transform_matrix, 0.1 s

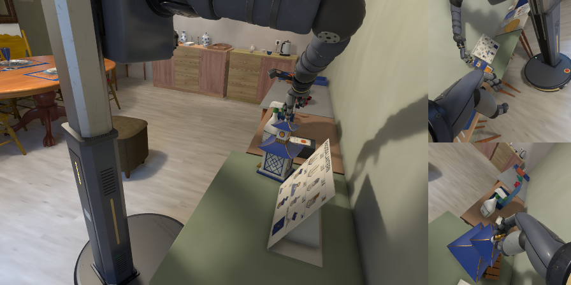R 497 -329 265, 2 3 -100, 87 48 3, 9, tips 14 35 124, 25 59 125, 6 60 125, -10 43 56, -22 42 51. L 396 295 401, 2 -1 -100, 27 96 -1, 36, tips 15 -21 124, 24 -72 125, 6 -72 125, -10 -40 66, -22 -39 59. Base. Camera -371 -740 607, 66 59 -47, 69 -72 6
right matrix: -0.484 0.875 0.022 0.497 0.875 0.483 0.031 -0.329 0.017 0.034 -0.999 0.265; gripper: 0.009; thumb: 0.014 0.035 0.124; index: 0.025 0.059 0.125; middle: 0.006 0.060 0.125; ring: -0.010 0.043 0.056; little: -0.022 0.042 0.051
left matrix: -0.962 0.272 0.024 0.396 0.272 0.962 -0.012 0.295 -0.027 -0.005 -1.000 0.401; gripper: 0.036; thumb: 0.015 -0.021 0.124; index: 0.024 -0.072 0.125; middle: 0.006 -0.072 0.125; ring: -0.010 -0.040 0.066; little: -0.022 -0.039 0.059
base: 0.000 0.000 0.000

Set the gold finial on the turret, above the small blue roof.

right matrix: -0.295 0.955 0.027 0.497 0.955 0.294 0.026 -0.330 0.017 0.033 -0.999 0.263; gripper: 0.000; thumb: 0.019 0.060 0.113; index: 0.021 0.047 0.120; middle: 0.005 0.049 0.119; little: -0.022 0.042 0.052
left matrix: -0.962 0.272 0.024 0.396 0.272 0.962 -0.012 0.295 -0.026 -0.005 -1.000 0.401
